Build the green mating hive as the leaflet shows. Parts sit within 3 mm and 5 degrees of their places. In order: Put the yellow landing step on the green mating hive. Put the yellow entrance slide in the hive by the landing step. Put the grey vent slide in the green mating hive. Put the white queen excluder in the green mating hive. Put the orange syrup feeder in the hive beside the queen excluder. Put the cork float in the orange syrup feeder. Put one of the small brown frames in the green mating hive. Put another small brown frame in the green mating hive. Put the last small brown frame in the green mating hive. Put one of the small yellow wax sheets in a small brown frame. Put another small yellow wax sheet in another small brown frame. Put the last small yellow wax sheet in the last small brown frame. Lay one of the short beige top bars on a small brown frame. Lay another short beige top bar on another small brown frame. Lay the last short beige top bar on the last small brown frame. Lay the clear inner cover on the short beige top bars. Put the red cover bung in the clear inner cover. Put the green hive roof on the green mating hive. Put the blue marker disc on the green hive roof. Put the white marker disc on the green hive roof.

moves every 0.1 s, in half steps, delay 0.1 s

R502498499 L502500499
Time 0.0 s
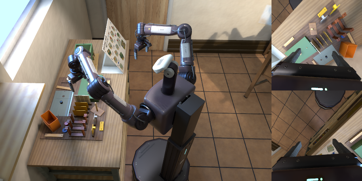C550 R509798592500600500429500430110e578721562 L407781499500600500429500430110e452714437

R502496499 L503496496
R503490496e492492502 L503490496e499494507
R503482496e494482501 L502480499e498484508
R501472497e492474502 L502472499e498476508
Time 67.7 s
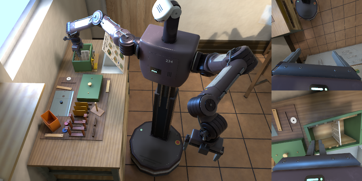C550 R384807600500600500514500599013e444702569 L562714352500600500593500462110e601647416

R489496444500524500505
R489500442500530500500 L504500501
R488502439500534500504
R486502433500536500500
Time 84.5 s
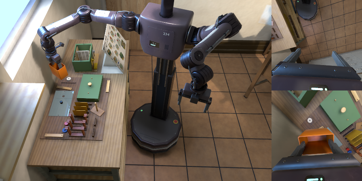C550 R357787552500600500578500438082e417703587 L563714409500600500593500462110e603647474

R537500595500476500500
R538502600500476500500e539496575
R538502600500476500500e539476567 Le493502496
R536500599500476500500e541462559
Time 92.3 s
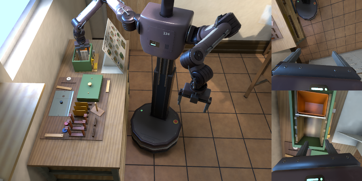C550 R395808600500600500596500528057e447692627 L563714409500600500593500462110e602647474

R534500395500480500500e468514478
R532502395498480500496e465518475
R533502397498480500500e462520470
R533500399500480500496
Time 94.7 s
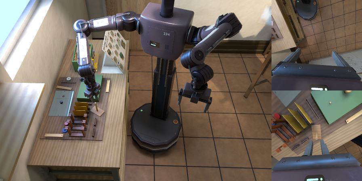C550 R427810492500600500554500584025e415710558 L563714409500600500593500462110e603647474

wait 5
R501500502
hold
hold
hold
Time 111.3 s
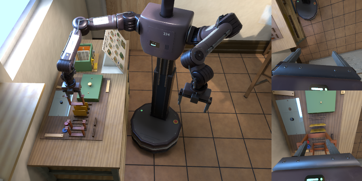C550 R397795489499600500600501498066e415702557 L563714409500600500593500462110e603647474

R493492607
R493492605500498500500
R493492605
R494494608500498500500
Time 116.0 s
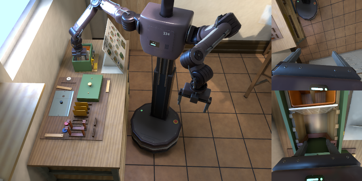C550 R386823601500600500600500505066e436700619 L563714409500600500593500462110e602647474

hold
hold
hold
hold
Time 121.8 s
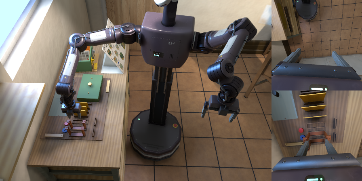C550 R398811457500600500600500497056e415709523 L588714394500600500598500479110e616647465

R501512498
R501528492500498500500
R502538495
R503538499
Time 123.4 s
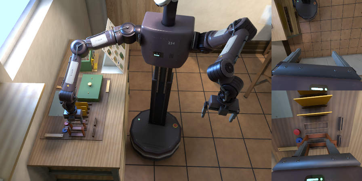C550 R398826456500600500600500497066e417715516 L588714394500600500598500479110e616647465

R502448505
R501424522
R500412546
R498416569
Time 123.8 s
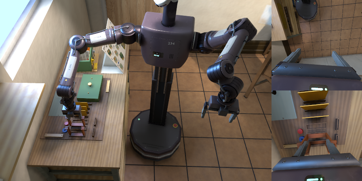C550 R397812461500600500600500497066e414709526 L588714393500600500598500479110e616647465

R496428583
R495448596500498500500
R494466604
R494480609
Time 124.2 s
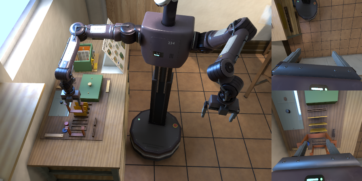C550 R396800481500600499600500498066e414704548 L588714394500600500598500479110e616647465

R493486611500498500500e520490589
R495488611e529494589
R495488611e535494585
R494490613501498498500e539490580
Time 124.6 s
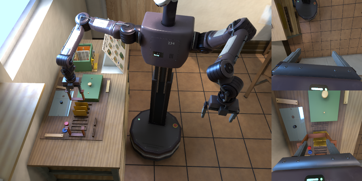C550 R394798502500600499600500499066e419702564 L588714394500600500598500479110e615648465

R492490612
R492490612
R493488610e548466560
R493488610500498500500e546462549
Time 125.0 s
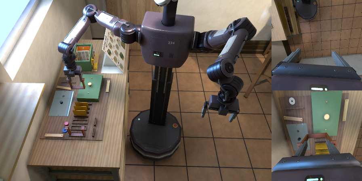C550 R392796527501600499600499500066e429699582 L588714394500600500598500479110e615647465

R493488610e548466545
R493488610e546480540
R494490613
R494490613500498500500
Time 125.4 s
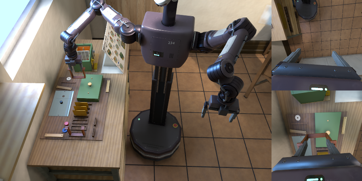C550 R390794554501600499600499501066e442691594 L588714394500600500598500479110e615647464

R492488612
R493488610
R495490611499498502500e530486516
R494492613e523494512
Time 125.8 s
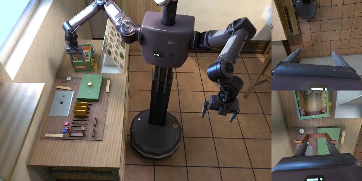C550 R388792578500600499600500503066e450686599 L588714394500600500598500479110e615648464

R493492610502498501500e511494505
R494496604e504496502
R494498593
R497500577
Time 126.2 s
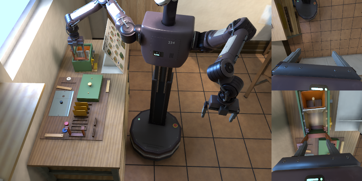C550 R386791598500600499600500504066e452686600 L588714394500600500598500479110e615647464

R498500560
R499498541
R500498524
R501498512
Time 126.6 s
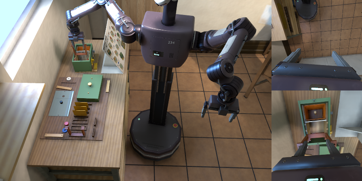C550 R385791610500600499600500504066e451686599 L588714394500600500598500479110e615647464

hold
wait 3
R503500499
hold
hold
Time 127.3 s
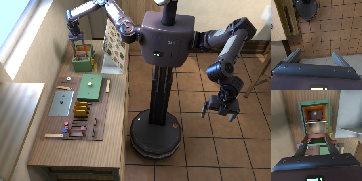C550 R385791611500600500600500504066e451686599 L588714394500600500598500479110e615647464

hold
R504520500500498500500
R506546501
R505568502
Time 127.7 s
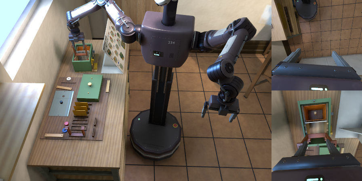C550 R385795610500600500600500505066e450687599 L589714394500600500598500479110e615647464

R503578503
R502578501
R502570501
R504552500
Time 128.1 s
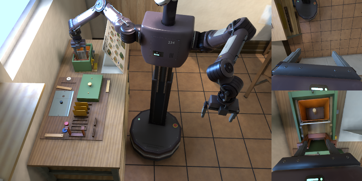C550 R385812610500600500600500505066e446697598 L588714394500600500598500479110e615647464

R504534500
R503522503
R504520502
R502520501
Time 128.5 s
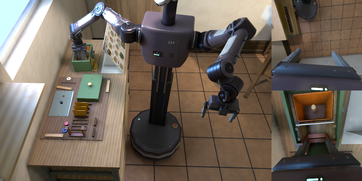C550 R386820610500600500600500505066e444704597 L589714394500600500598500479110e615647464

R502518501
R501510503
hold
hold
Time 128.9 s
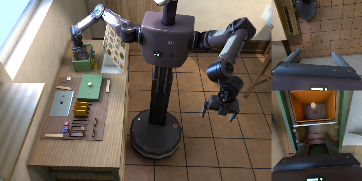C550 R385823610500600500600500505066e443706596 L588714394500600500598500479110e615647464

R504498502500500500490
hold
hold
R502498501
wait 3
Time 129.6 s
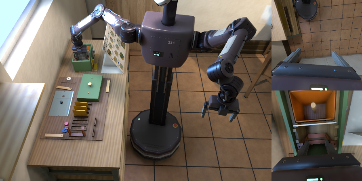C550 R385823610500600500600500505056e443706596 L588714394500600500598500479110e615647464

hold
R504476502
R503450499
R506428487e520454513
R506424466
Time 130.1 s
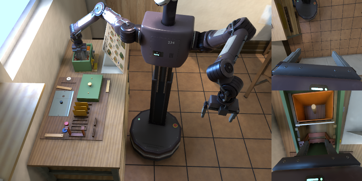C550 R385818610500600500600500505056e445702597 L588714394500600500598500479110e615647464

R508450436
R509484406498502499500
R509500390
R509504390500502500500
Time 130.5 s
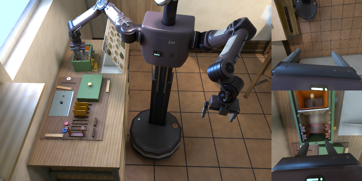C550 R387807593500600500600500504056e448695599 L589714394500600500598500479110e615648464

R510504393e484514491
R511502391e482518490
R513500392497502501500
R512500394
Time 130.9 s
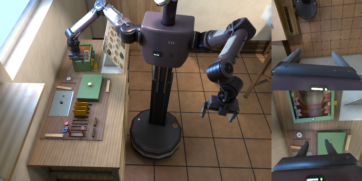C550 R389808569500600500600500503056e444698596 L588714394500600500598500479110e615648464

R510500393500502500500
R509502390e453520462
R511502391e455522458
R511502391e450520450
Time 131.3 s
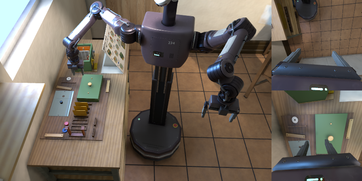C550 R390808548500600500600500502056e437701591 L588714394500600500598500479110e615647464

R512500394500502500500e451518443
R510498393e448514434
R512500394e450510425
R512502394498502499500e452508420
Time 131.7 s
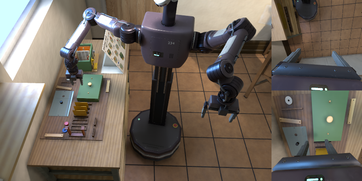C550 R392809524500600500600500501056e427704579 L588714394500600500598500479110e615648465

R510500393e455502413
R510500393e460502406
R511500391
R513500392500502500500
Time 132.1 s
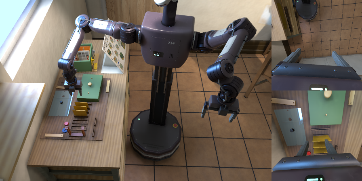C550 R394810497500600500600500500056e416705556 L588714394500600500598500479110e615648465

R512500394
R512500394
R510500393499502502500e497496387
R511500396e506498387
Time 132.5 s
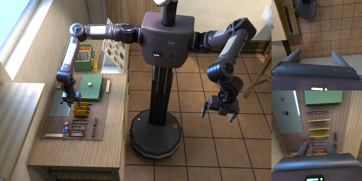C550 R396811472501600500600499499056e413705533 L588714394500600500598500479110e616647465

R510498404e512502394
R511500415
R507498433
R506498452498502499500
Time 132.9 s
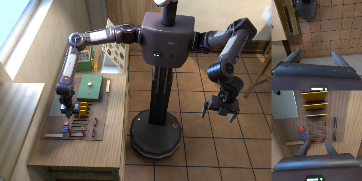C550 R398811452500600500600500498056e416705514 L588714393500600500598500479110e616647465

R505498465
R505498474
R504498486
hold
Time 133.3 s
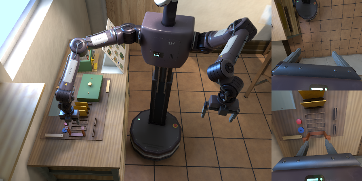C550 R398811444501600499600499497056e418706508 L588714394500600500598500479110e616647465

hold
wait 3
R503496503
hold
hold
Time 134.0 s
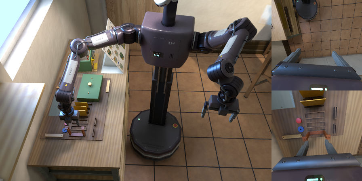C550 R398811444500600499600499497056e419706508 L588714394500600500598500479110e616647465

hold
R504514502502500501500
R502530501
R502538501
R502538501499500502500
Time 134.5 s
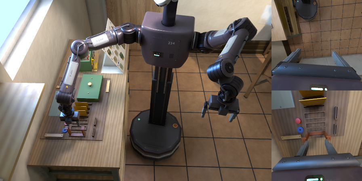C550 R398814444500600500600500497056e420708506 L588714394500600500598500479110e616647465

R501534503
R501530503
R504526502
R504522502500500500514
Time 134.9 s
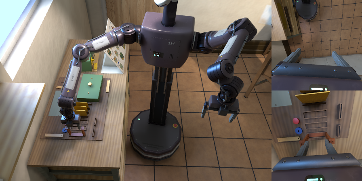C550 R398823444500600500600500497056e421712503 L588714394500600500598500479110e616647465

R503512503
hold
hold
hold
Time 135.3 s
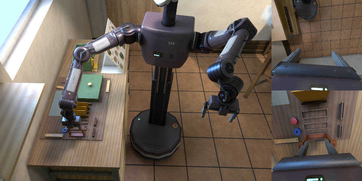C550 R398826444500600500600500497066e422715502 L588714393500600500598500479110e616647465

hold
hold
R504498502
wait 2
R503474503
R503448508e490470513
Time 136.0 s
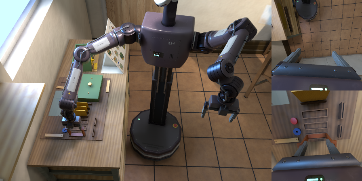C550 R398826444500600500600500497066e422715502 L588714394500600500598500479110e616647465

R501430527e478456534
R500426555
R498430578500498500500
R497440592
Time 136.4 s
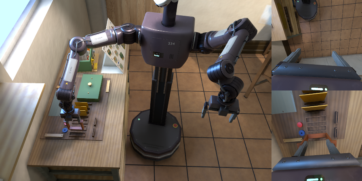C550 R397810454499600500600501498066e415704518 L588714393500600500598500479110e616647465

R495450601
R495456601
R495466601
R495476605502498501500
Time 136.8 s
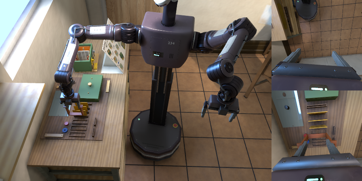C550 R396801473499600500600501498066e413703537 L588714394500600500598500479110e616647465

R496484609
R496488609
R496490609501498498500
R496488609e534492583
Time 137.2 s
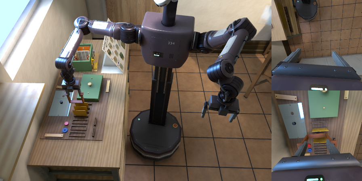C550 R394798499500600500600500499066e419706565 L588714394500600500598500479110e616647465

R494488609e535472574
R494488609e540456568
R495488607500498500500e541456560
R496488608e543456552
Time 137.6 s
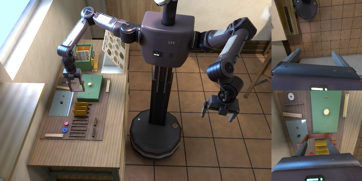C550 R392796520500600500600500500066e426701578 L588714394500600500598500479110e616647464

R496486609
R494486609
R494488609
R496490609500498500500
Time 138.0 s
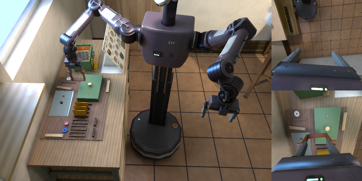C550 R391793547500600500600500501066e439691592 L588714394500600500598500479110e615647464

R494488609e546484534
R496488609
R496490609
R494488609502498501500
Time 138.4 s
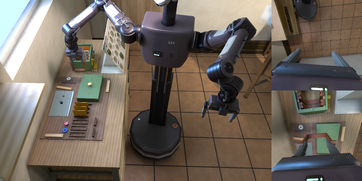C550 R389791570500600500600500502066e449687598 L588714394500600500598500479110e615648464

R496490609
R494494609e518492508
R495496611e512502507
R494498609500498500500
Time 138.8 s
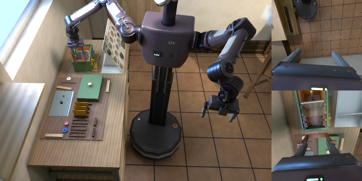C550 R387790591500600500600500503066e452685599 L588714394500600500598500479110e615648464

R495500601
R495500590
R496498573
R499498556
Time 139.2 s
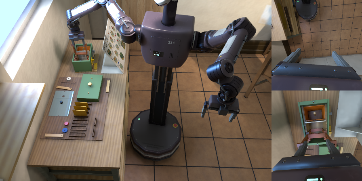C550 R386790612500600500600500504066e452685599 L588714394500600500598500479110e615648464

R500498539
R502498525
R501498512
hold
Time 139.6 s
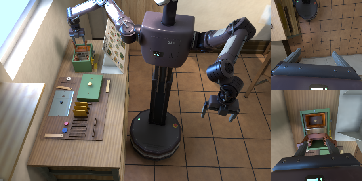C550 R385790619500600500600500504066e450686599 L588714394500600500598500479110e615648464

hold
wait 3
R504500502
hold
hold
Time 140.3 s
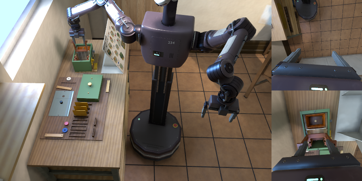C550 R385790619500600500600500504066e450686599 L588714394500600500598500479110e615648464

hold
R502522501
R502548501499498502500
R499570502
R499582502
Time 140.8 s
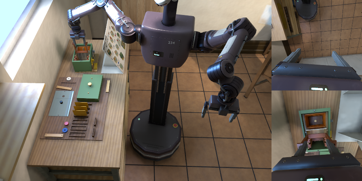C550 R385795619500600500600500504066e449690599 L589714394500600500598500479110e615648464

R500582500500500500500
R502574501
R504554502
R504534502
